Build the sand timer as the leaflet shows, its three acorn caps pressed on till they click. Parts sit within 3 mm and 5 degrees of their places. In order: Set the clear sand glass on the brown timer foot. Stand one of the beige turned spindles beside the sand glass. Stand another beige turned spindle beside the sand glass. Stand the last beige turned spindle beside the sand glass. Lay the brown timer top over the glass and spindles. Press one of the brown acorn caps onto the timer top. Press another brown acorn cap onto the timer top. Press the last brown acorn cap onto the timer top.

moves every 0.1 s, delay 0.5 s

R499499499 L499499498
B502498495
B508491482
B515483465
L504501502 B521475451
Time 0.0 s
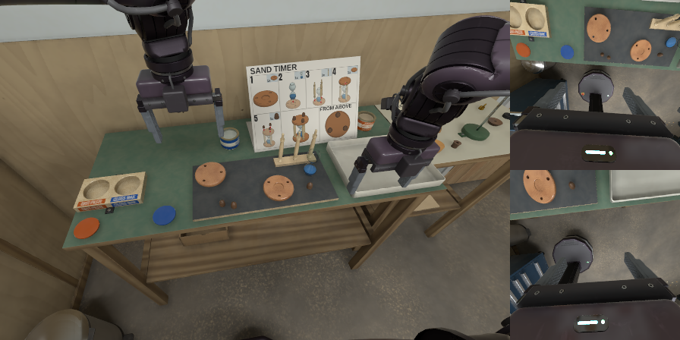C550 R568599325500600500599500515110e610503267 L469574337500600500599500515110e426496274

B524470441
B526466435
R502499497 B526467436
B524470441
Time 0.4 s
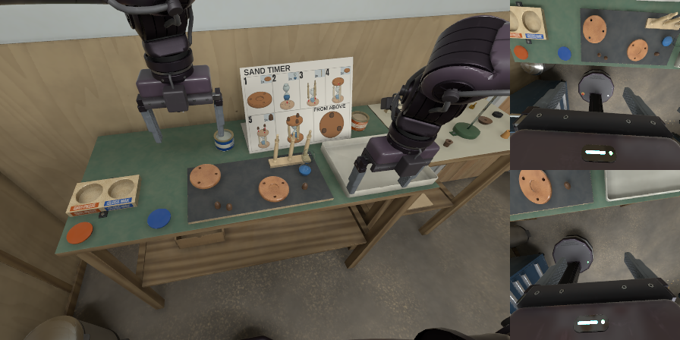C549 R569599325501600500599499515110e612503269 L470574337501600500599499515110e429496275

B520476451
B514483465
B507492482
hold
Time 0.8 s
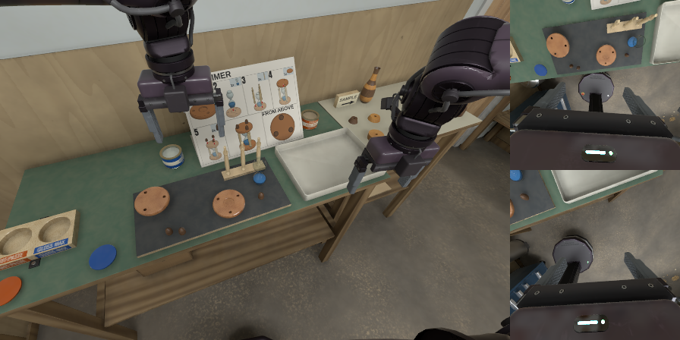C550 R568600324500600499599500515110e609502266 L470574336500600499599500515110e426496272

hold
hold
hold
hold
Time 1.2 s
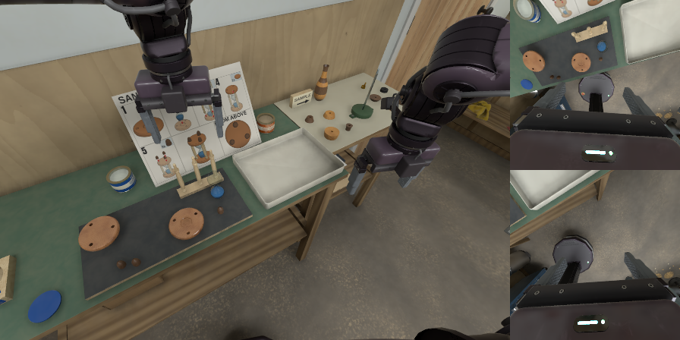C550 R567600324499600500599501515110e608502266 L468574336500600500599501515110e424496272

hold
hold
hold
L498501498501501500460
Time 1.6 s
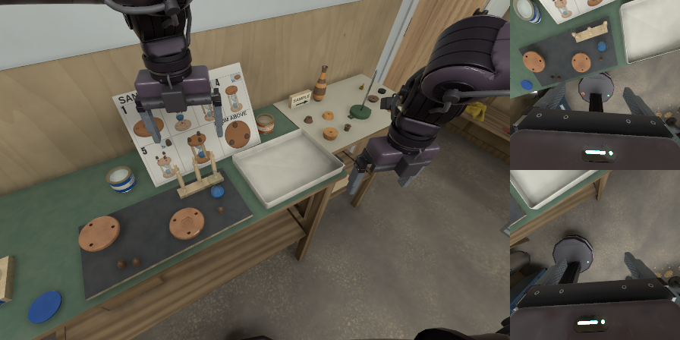C549 R568599325500600500599500515110e610503268 L470574337500600500599500515110e427496274

R499499498 L499512503502503500460
L500524509503507500460
L501535515504510499500
L501542518505512499500
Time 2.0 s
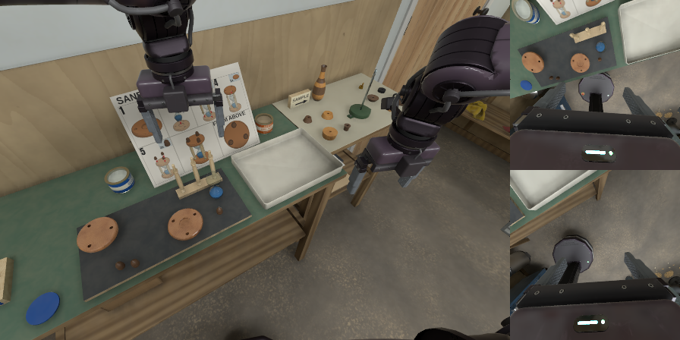C550 R568599325500600500599500515110e609503267 L469574337500600500599500515110e426496273

L500546518506513499474
L500547517506513499500e496528518
L500546517506512499500e496533519
L501543517506512500500e497534518
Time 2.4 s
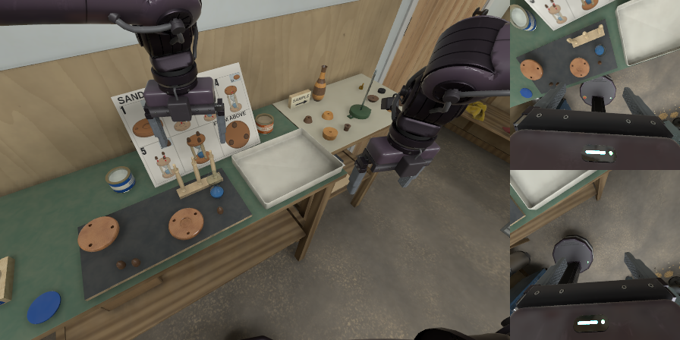C550 R568600325500600500599500515110e610503267 L470586342501600505600499503087e425501277

L501537515505511500500e500526513
L500530511504508499500e502518509
L500521505503505500500
L499514501502502500500
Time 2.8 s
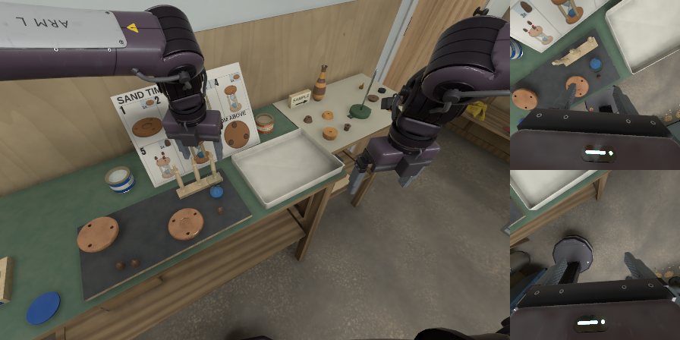C550 R568599325500600500599500515110e610503267 L471605349503599511599499486069e423513285

L499508499
L499503500
hold
hold
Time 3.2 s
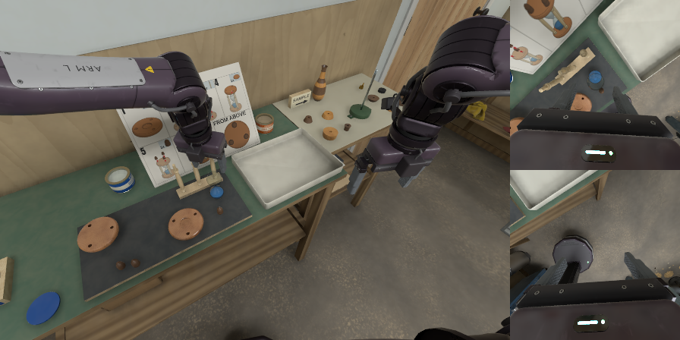C550 R568600324500600500599500515110e610503267 L471619355505599516596500473068e423521289

L499499498
hold
hold
hold
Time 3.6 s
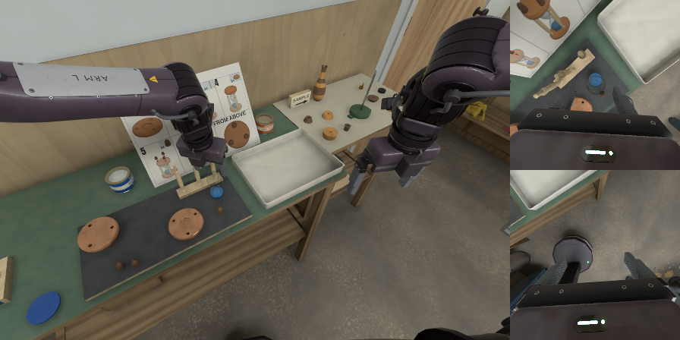C550 R568599325500600500599500515110e610503267 L471621355505598517596500473068e423523290

hold
hold
L498499498
hold
L499499498
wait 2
L501507499
L501516499
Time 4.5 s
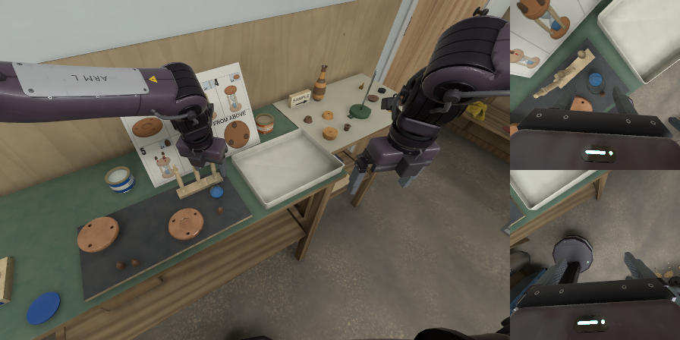C550 R568600325500600500599500515110e610503267 L471621355505598517596500473068e423523289

L500521499
L500521499
L500519498
L499514498
L499507498
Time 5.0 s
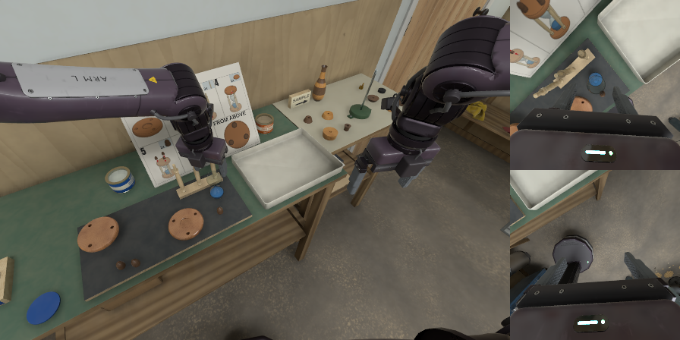C550 R568599325500600500599500515110e610503267 L471623355505598517596500473068e424525291

hold
L499499499
L499499499500500500496
hold
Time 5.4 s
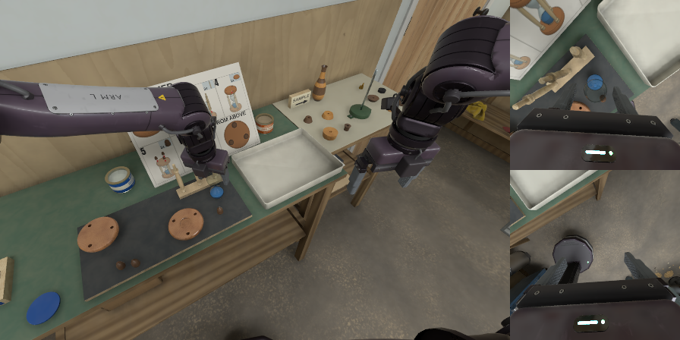C550 R568600324500600500599500515110e610503267 L472632355505598517596500473068e424530292

hold
hold
L499499498500500500496
hold
L499499499500500500496
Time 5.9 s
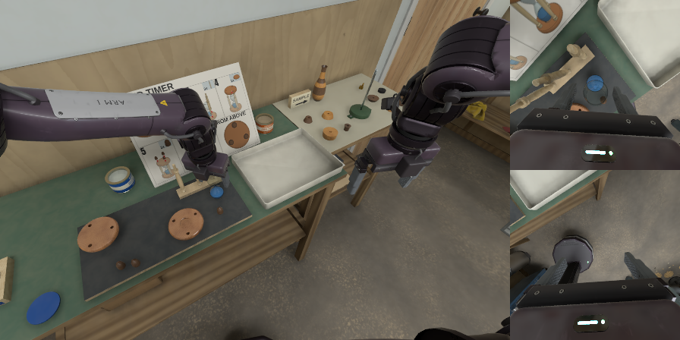C550 R568599325500600500599500515110e610503267 L471634355505598517596500473068e424530292

hold
L499499499500500500496
hold
L500499498501500500496
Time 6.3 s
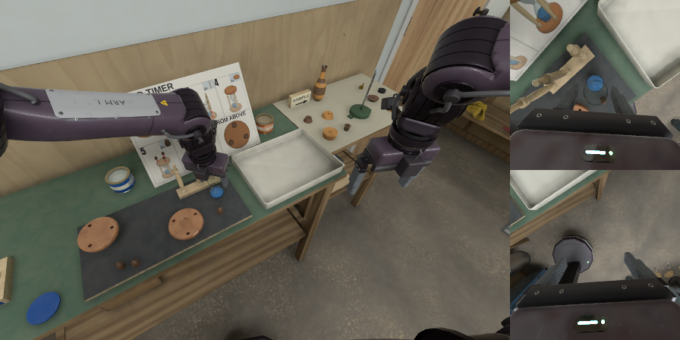C550 R568599325500600500599500515110e610503267 L471634355505598517596500473060e424530292

hold
L499499499500500499496
hold
L499500499500500500496
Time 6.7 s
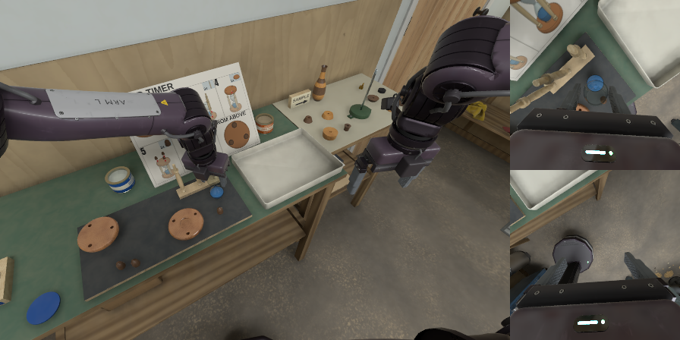C550 R568599325500600500599500515110e610503267 L471633355504599517596500473052e424530292

hold
L499500498500500500496
hold
L499498499
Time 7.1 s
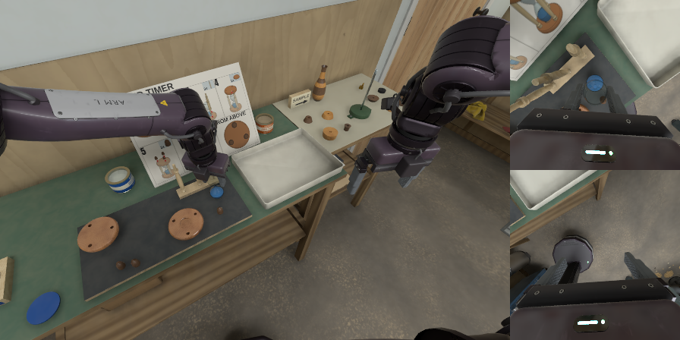C550 R568599325500600500599500515110e610503267 L471633355505598517596500473044e424530292

L499488498
L497477496
L488475484
L477479471
L471487464
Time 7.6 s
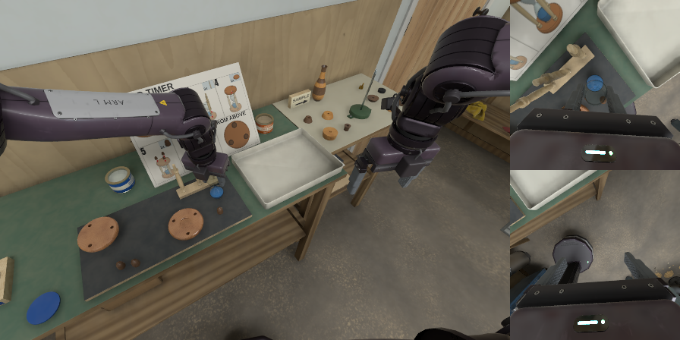C550 R568600325500600500599500515110e610503267 L471633355505598517596500473042e424530292

L470495462e467492479
L471503463e470495479
L474507467
L482511477
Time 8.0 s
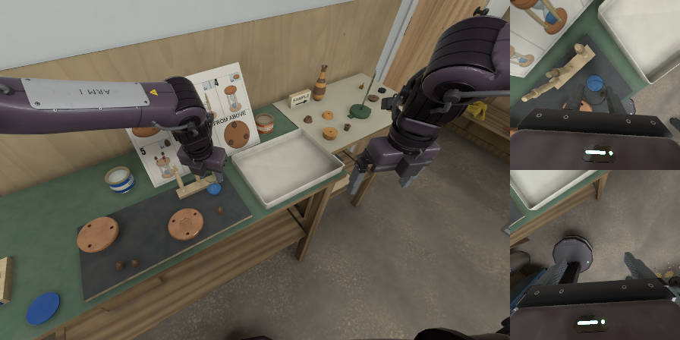C550 R568600324500600500599500515110e609503267 L468625350505598517596500473042e415524287

L490514487e489512496
L496510493e495514501
Le497509501
L499500499
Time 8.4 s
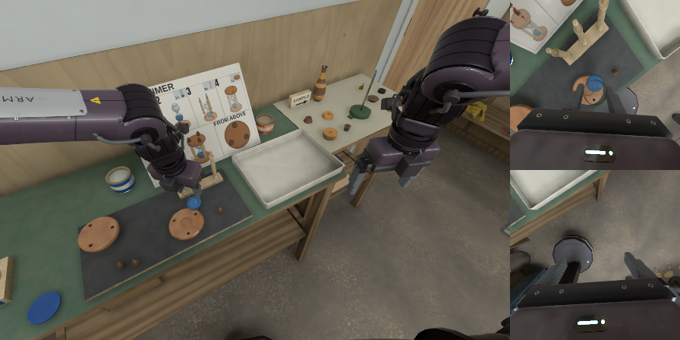C550 R568600325500600500599500515110e610503267 L454625333505598517596500473042e401522277

hold
hold
hold
hold
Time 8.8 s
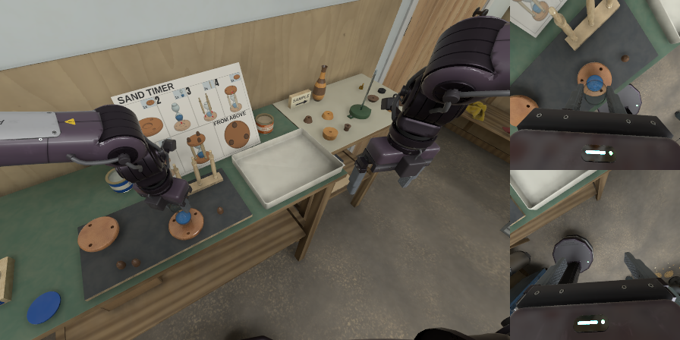C550 R568599325500600500599500515110e610503267 L452629330505598517596500473042e397526275

L500501499
L500502500
L500503500
L500504499
L499504498
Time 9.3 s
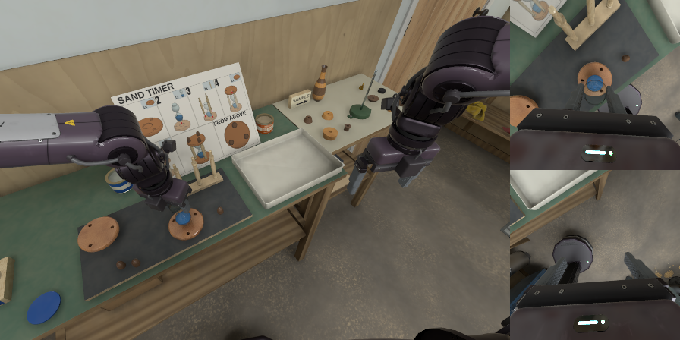C550 R568600325500600500599500515110e610503267 L452629330505598517596500473042e397526276

L499503499
hold
hold
hold
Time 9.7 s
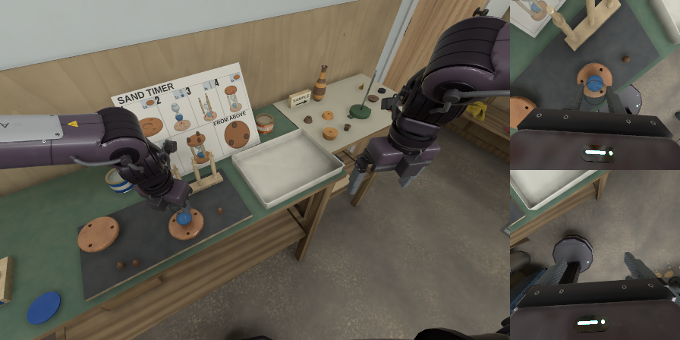C550 R568600325500600500599500515110e610503267 L452630330505598517596500473042e397527276

L500501499500500500516
hold
hold
hold
hold
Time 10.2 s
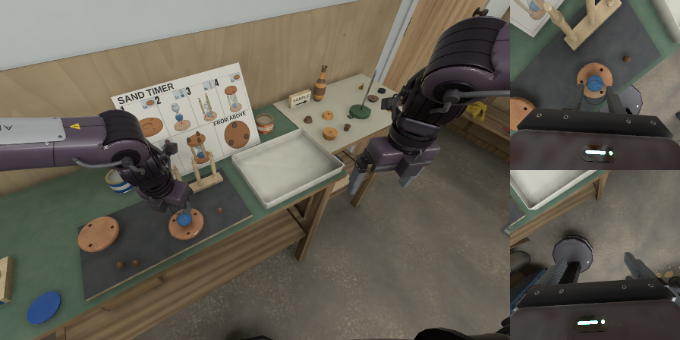C550 R568600325500600500599500515110e610503267 L452631330505598517596500473042e397528277

L499499498
L499493498
L499483499
L499472500
L499463501
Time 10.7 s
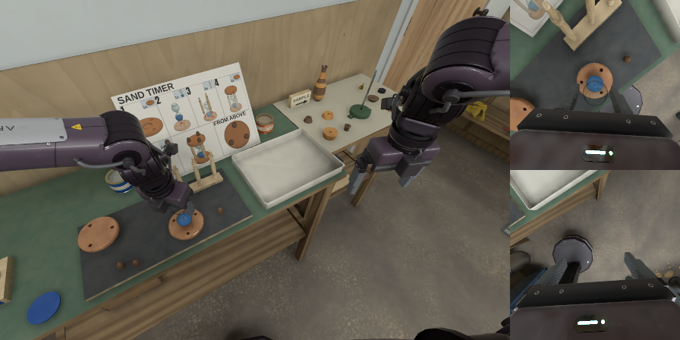C550 R568600325500600500599500515110e610503267 L452632330505598517596500473058e398528277

L497462509500500500496e504483495
L493469521e509485501
L490479532
L488489539
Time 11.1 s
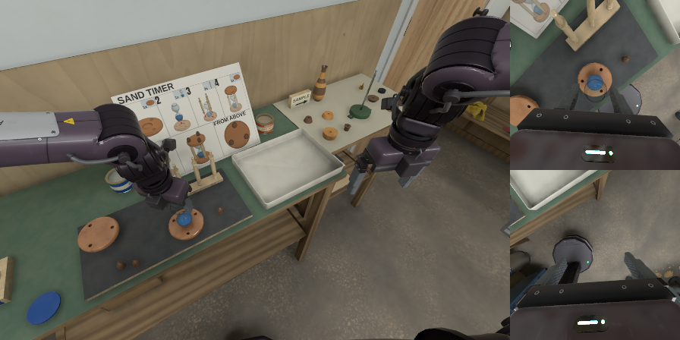C550 R568600325500600500599500515110e610503267 L452622330505598517596500473058e396525274

L488497541
L489500540501500500496
L492504530e520505516
L496510516501500500496
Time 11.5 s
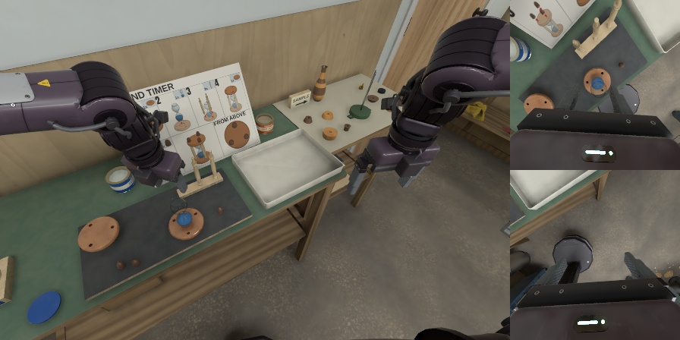C550 R568600325500600500599500515110e610503268 L448611342505598517596500473054e399519274

L498511506
L499506501501500500496
L499501499
L499500499500500500496
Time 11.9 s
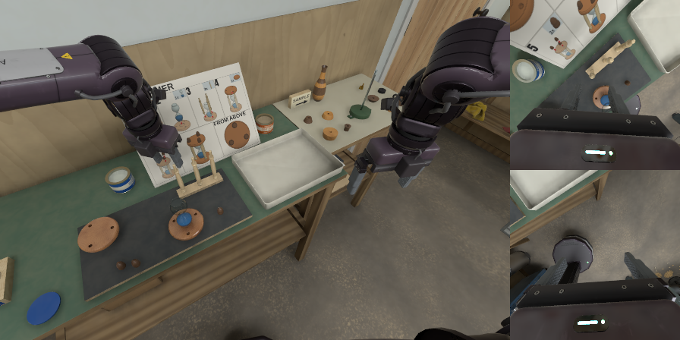C550 R568600325500600500599500515110e610503267 L445611356505599516596499473050e407521280

hold
L499500498500500500496
hold
L499499499500500500496
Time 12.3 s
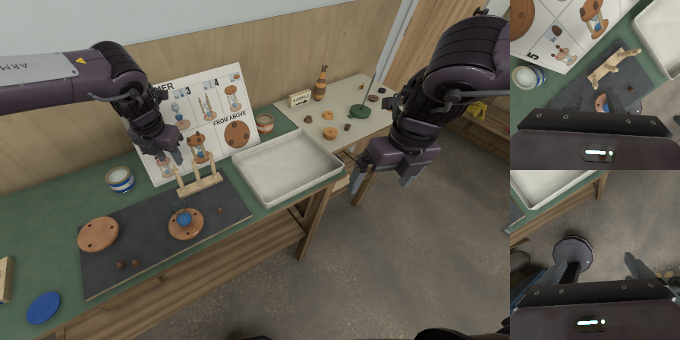C550 R568599324500600500599500515110e610503267 L444614358505598517596500473038e408522282

hold
L500499498500500500496
L500504498
L500511498
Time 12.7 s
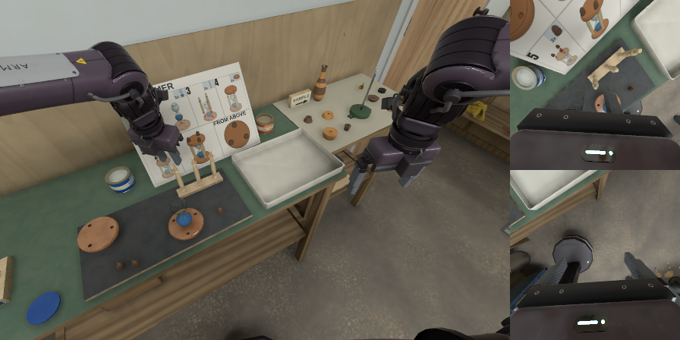C550 R568599325500600500599500515110e610503267 L444614358505598517596500473030e408523282

L500516498
L500515499
L500511499
hold
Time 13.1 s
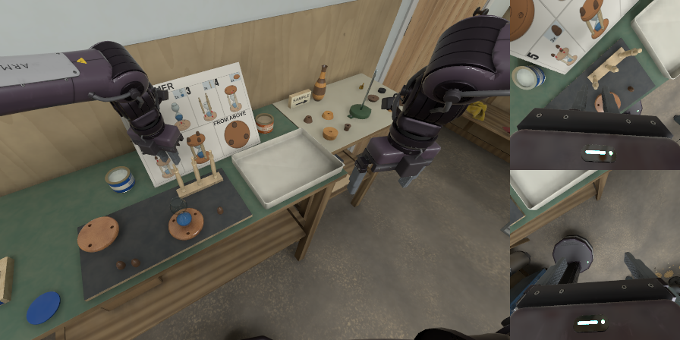C550 R568599325500600500599500515110e610503267 L444616358505598517596500473026e408523283

L499500498
L499499498500499500474
hold
hold
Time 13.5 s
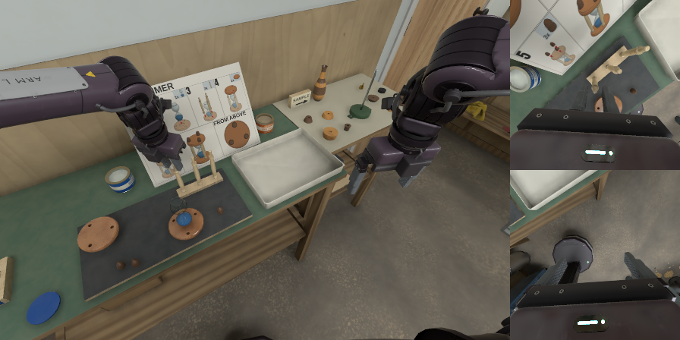C550 R568599325500600500599500515110e610503267 L445622358505598517596500473026e408526284

hold
hold
hold
L499498498
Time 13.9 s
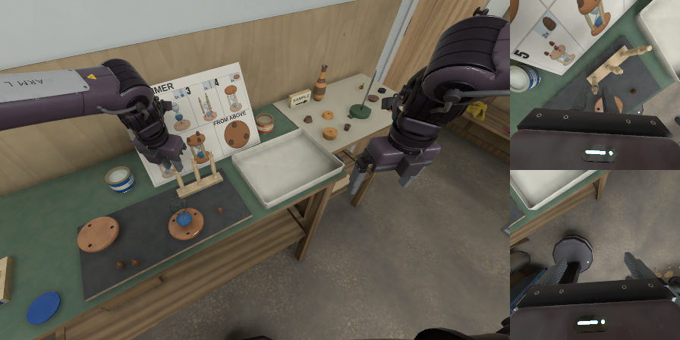C550 R568599325500600500599500515110e610503267 L444622358505598517597500474023e408527284

L499486498
L500472496
L503463486e497480490
L507459474e493476484
L508458468
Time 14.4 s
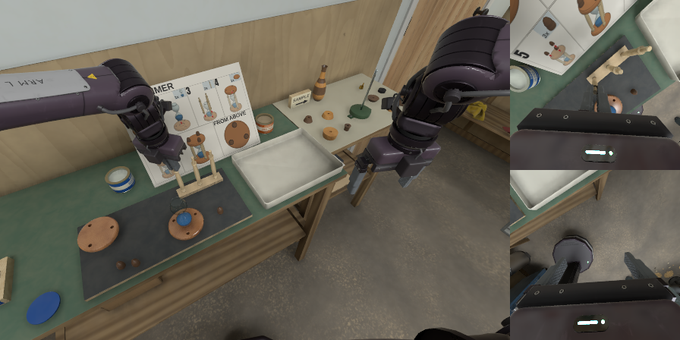C550 R568599325500600500599500515110e610503267 L444621358505598517597500474007e408526284

L509460466
L510461466
L510461467
L509460467e499476479
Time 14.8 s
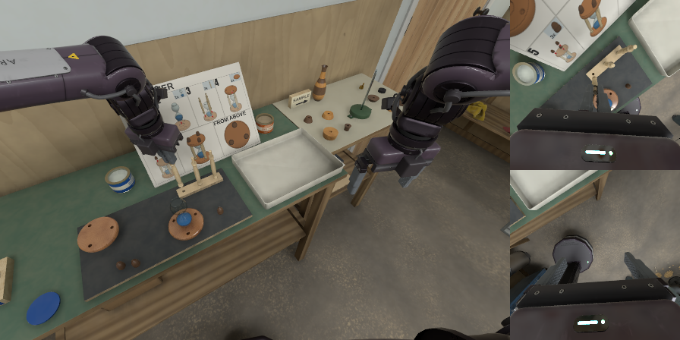C550 R568599324500600500599500515110e610503267 L447604351505598517597500474007e405518278

L509462466e502472476
L509477467
L507497470
L504523480
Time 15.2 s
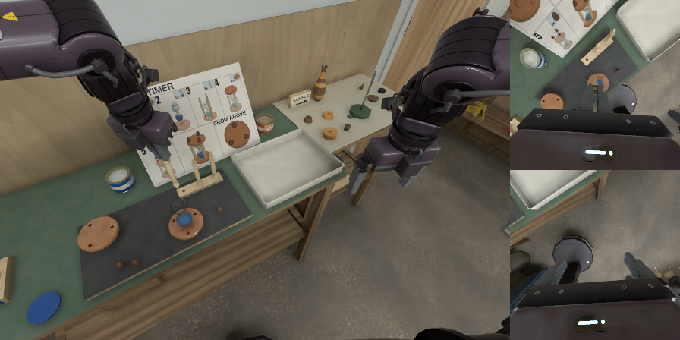C550 R568599325500600500599500515110e610503267 L450589338505598517597500474007e400511269

L501543490e495515510
L500552495e495521515
L501551497e495524517
L500549497e498523516
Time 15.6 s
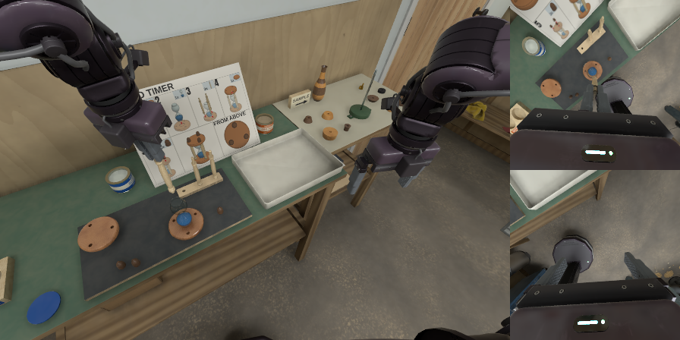C549 R568599325500600500599500515110e610503268 L454581324505598517597500474007e398504261

L500544497
L500533497
L499522498
L499511499
